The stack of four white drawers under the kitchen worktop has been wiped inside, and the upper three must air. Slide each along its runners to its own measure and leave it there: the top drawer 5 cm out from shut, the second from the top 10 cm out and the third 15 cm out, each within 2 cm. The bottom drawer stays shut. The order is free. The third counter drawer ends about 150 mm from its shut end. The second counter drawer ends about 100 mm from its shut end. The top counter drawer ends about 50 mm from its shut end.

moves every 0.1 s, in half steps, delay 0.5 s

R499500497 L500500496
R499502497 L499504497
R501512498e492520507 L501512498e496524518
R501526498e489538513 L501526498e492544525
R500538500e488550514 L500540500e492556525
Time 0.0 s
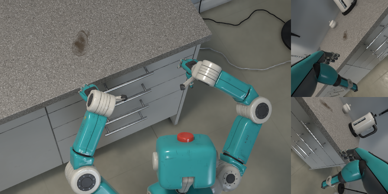C563 R546835437500600500454500589063t510492581i514569582m503570583r492570580l481569568e597829408 L477818405500600500546500411063t510508581i514431582m503430583r492430580l481431568e473813347

R498546499e491556513 L498548499e489562523
R499554497e496560513 L499556497e485568522
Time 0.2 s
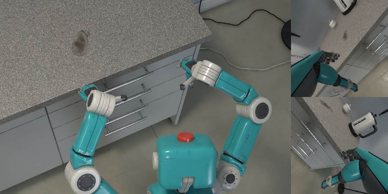C563 R546835437500600500454500589063t510492581i514569582m503570583r492570580l481569568e596829408 L477818405500600500546500411063t510508581i514431582m503430583r492430580l481431568e473813347

R500552496500500500500e496558513 L499552497500500500500e488564521
R502542496e492550512 L500542496e496554518
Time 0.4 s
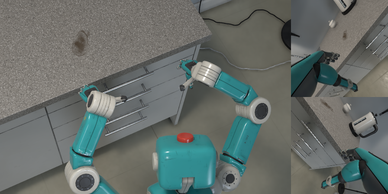C563 R546837437500600500454500589063t510492581i514569582m503570583r492570580l481569568e596831408 L477820405500600500546500411063t510508581i514431582m503430583r492430580l481431568e473815348

R501542498e492550512 L502542496e496552518
R499540497e492548512 L502542496e497550516
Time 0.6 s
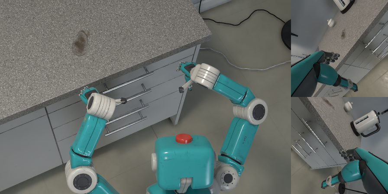C563 R546841438500600500454500589063t510492581i514569582m503570583r492570580l481569568e596836409 L477823405500600500546500411063t510508581i514431582m503430583r492430580l481431568e471821350

R499544497e493548510 L501544498e496554518
R499544497e493550510 L499544497e496554518
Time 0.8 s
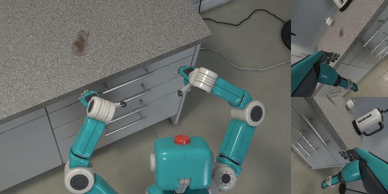C563 R545848438500600500454500589063t510492581i514569582m503570583r492570580l481569568e595842411 L477831406500600500546500411063t510508581i514431582m503430583r492430580l481431568e470828352

R501542498e492550512 L499542497e497552516
R502542496e492550512 L502542496e497548512
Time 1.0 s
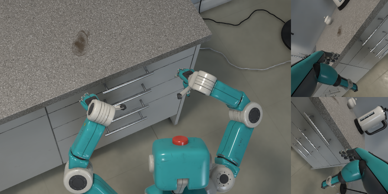C563 R546852438500600500455500589063t510492581i514569582m503570583r492570580l481569568e595848412 L477835406500600500546500411063t510508581i514431582m503430583r492430580l481431568e469834353

R500542496e492550512 L502544496e496546509
R500542496e492550512 L500544496e495546506
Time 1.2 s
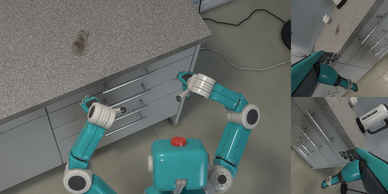C563 R545857438500600499455501589063t510492581i514569582m503570583r492570580l481569568e595853413 L477840406500600500546500411063t510508581i514431582m503430583r492430580l481431568e468839355

R500542496e492552512 L500544496e496544505
R502540496e489552513 L502540496e496542505
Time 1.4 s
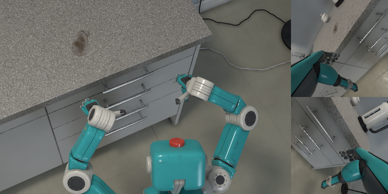C563 R545861438500600500455500589063t510492581i514569582m503570583r492570580l481569568e595858414 L477843406500600499546499411063t510508581i514431582m503430583r492430580l481431568e467845356

R502532496e488546512 L502532496e499536506
R500522496e488534510 L503522495e502528505
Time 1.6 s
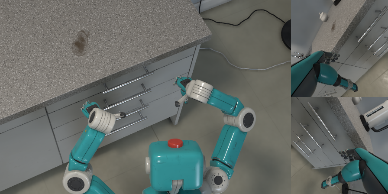C563 R546867438500600500455500589063t510492581i514569582m503570583r492570580l481569568e594864414 L477849406500600500546500411063t510508581i514431582m503430583r492430580l481431568e467850357

Re490518506
R502500496 L500500496
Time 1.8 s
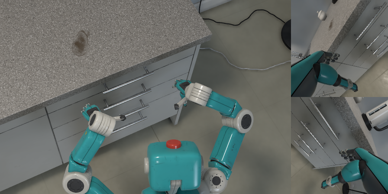C563 R545872438500600500455500589063t510492581i514569582m503570583r492570580l481569568e594869415 L477854406500600500546500411063t510508581i514431582m503430583r492430580l481431568e466855357

hold
hold
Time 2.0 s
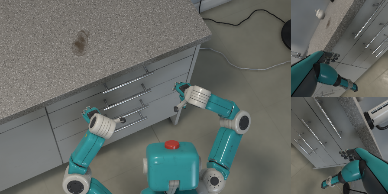C563 R546876438500600500455500589063t510492581i514569582m503570583r492570580l481569568e593875417 L477858405500600500546500411063t510508581i514431582m503430583r492430580l481431568e466859358

hold
L502512510t500491501i500509501m500509500r500510500l500507504
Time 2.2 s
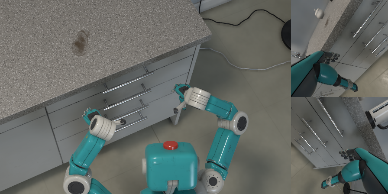C563 R546878437500600500455500589063t510492581i514569582m503570583r492570580l481569568e592878418 L477860405500600500546500411063t510508581i514431582m503430583r492430580l481431568e466862358

R499500497 L505526522t500488501i500512501m500512500r500512500l500509504e497506501
L512548539502500501500t500487500i500512500m500512500r500511500l500509504e496508503
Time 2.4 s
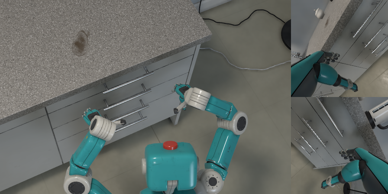C563 R546877437500600500455500589063t510492581i514569582m503570583r492570580l481569568e592879418 L477860405500600500546500411063t510508581i514431582m503430583r492430580l481431568e466863358

L520566550505500503500t500490500i500509500m500511500r500510500l500509502e493522514
L530582553511500505500t500496500i500501500m500502500r500506500e489536526
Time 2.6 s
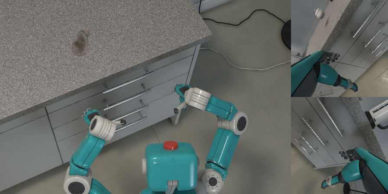C563 R546877437500600500454500589063t510492581i514569582m503570583r492570580l481569568e592879418 L477860405500600500546500411063t510508581i514431582m503430583r492430580l481431568e466863358

L536590549518500509500t501481497i500510499m500508499r500505500l501505500e489540526
L541594544523500511500t500492499i500503499m500502499
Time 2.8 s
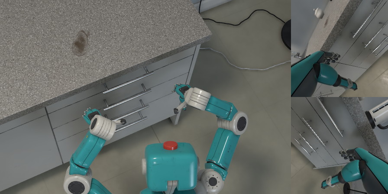C563 R546877437500600500455500589063t510492581i514569582m503570583r492570580l481569568e592879418 L477862407500600500546500411058t510503582i514436583m503435583r492435580l481435570e466863358

L543596539527500513500t502479494i500511498m500507499
L546596534531500515500t499508501i500498500m500500501
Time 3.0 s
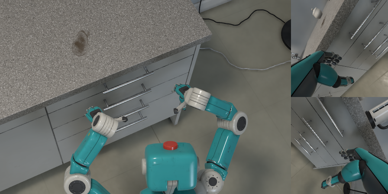C563 R546878437500600500455500589063t510492581i514569582m503570583r492570580l481569568e592879418 L479867411499600500546501411042t510495582i514443583m503443583r492442580l481440572e466863358

L548598530532500516500m500499501
L549598528535502515500
